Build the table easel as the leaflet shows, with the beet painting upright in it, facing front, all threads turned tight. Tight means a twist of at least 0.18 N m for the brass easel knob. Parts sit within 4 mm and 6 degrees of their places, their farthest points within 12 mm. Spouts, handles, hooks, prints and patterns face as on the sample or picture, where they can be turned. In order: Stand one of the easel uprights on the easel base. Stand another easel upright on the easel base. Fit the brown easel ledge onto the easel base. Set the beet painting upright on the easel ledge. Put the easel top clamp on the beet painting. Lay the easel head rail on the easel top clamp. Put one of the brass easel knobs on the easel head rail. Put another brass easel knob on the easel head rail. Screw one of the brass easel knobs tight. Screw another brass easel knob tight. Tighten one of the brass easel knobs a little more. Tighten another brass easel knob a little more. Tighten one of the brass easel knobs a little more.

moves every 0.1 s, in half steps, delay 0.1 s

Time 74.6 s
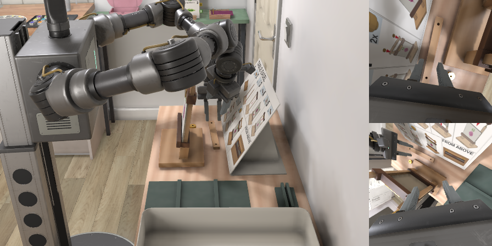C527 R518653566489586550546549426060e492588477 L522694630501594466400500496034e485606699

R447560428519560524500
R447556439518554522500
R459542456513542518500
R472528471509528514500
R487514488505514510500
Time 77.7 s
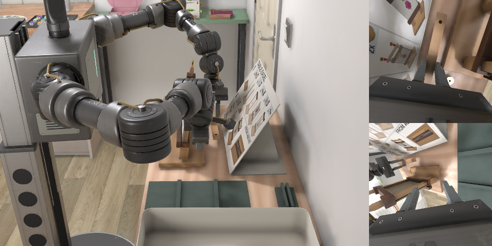C527 R506666551500576565500565424060e477606451 L522695626501594466400500496022e487607697

hold
hold
L501482496499500501500
L504458487499502504500
L511426474500504506500e508450471
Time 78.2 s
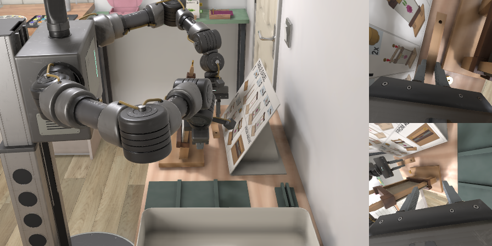C527 R506666551500576564500564424060e477606451 L522690625500594465400499497022e487604696

L515402464500504508500e509432459
L516386454500502508500
L513380449500502508500
L503374448499502507500
L490374449500502506500
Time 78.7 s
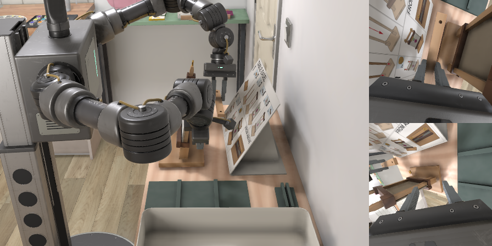C527 R506666551500576564500564424060e477606451 L525660613493593465400492499022e488586683

L473376455500502506500e481422462
L458378463500502506500
L445388470500502506500
L441398478500500506500
L453426486499500504500
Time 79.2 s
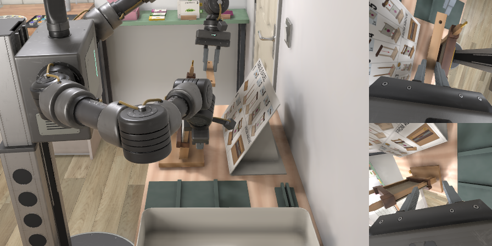C527 R506666551500576565500565424060e477606451 L514630604488593466401487500022e481567677

L467454494
L483478498
L496492499500500503500
L500500500
hold
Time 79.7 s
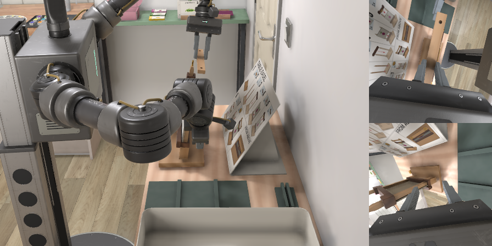C527 R506666551500576564500564424060e477606451 L510623603486593465401485500022e479564677

hold
L497504500
L494506500
L493506499
L492506500
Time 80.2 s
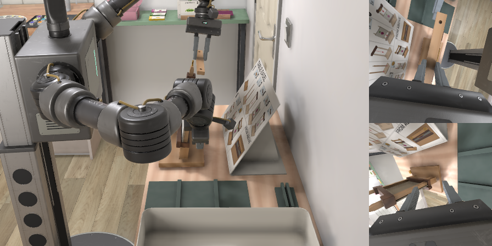C527 R506666551500576564500564424060e477606451 L509624603486593465401485500022e479565678

L492506500
L492506500
L492506500
L492508500
L492506500501500499500
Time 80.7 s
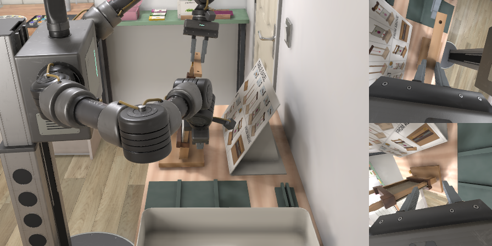C527 R506666551500576564500564424060e477606451 L507626603486593465401486500022e480566680

L492506500
L490506499
L493508499
L494508500
L494508500
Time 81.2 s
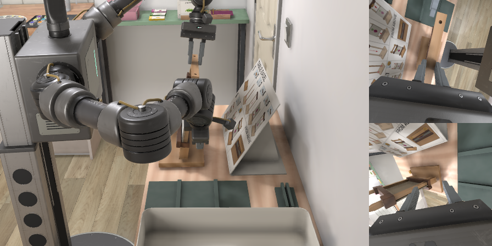C527 R506666551500576564500564424060e477606451 L505628603487593466401486500022e480567681

L496508499e499500504
L497508500
L499510501
L499514501
L500500500
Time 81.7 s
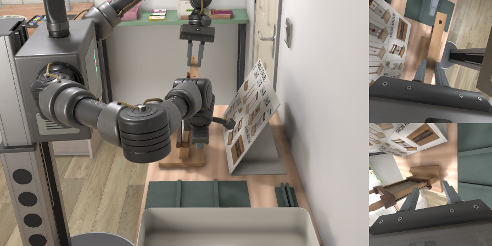C527 R506666551500576565500565424060e477606451 L504630603487593466401486500022e480568681

hold
hold
hold
hold
hold
hold
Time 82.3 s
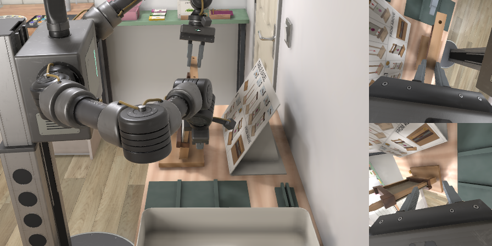C527 R506666551500576564500564424060e477606451 L504630603487593467401486500022e480567680

L500500500
L500504500
L499508501
L499512501500502500500
L497514500503502500500
L497516500
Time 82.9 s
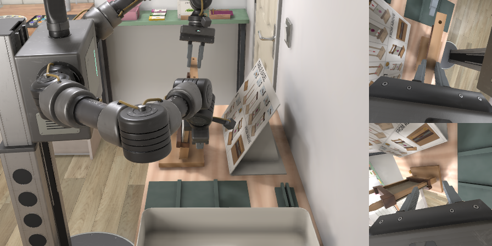C527 R506666551500576564500564424060e477606451 L504631603487593465401486501022e481569682

L497518500504500501500
L497518503
L497518503506502500500
L497516500
L497520500
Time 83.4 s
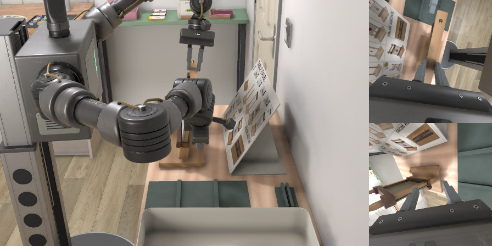C527 R506666551500576564500564424060e477606451 L504633603487593466401487501022e481570682

L496526502507500501500
L496530502
L496532502504502501500
hold
L499530501
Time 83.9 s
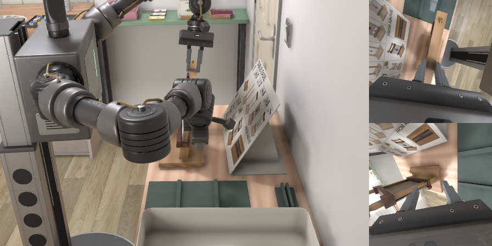C527 R506666551500576565500565424060e477606451 L503634603487594468401487501022e481570681

hold
hold
L501516501503500503513
L504502501
L506492503
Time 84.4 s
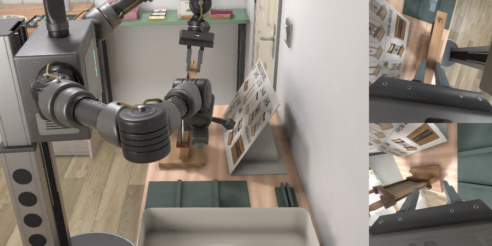C527 R506666551500576564500564424060e477606451 L504635603486594468401486501035e482570680

L504474507
L502456518501500499500
L505446535503498497500e466456509
L505458573510492493500e447446533
L500486608515486490505e442462558
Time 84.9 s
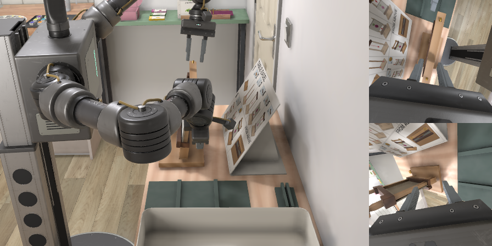C527 R506666551500576565500565424060e477606451 L505625611489595471401488498035e475561683

L495528622518482487500e453490571
L491566612521480487500e462502563
L490600581520486491500e488520541
L489624550515492495500e518544525
L492634531513496498500e536560515
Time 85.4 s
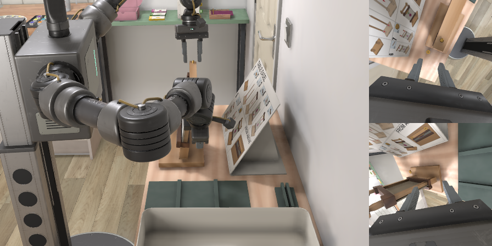C527 R506666551500576564500564424060e477606451 L503644636501599486401499484040e469564697

L491638530511498500500
L492636529510500501500
L494634524510500501500
L499628516510502501500
L502622507510502501500
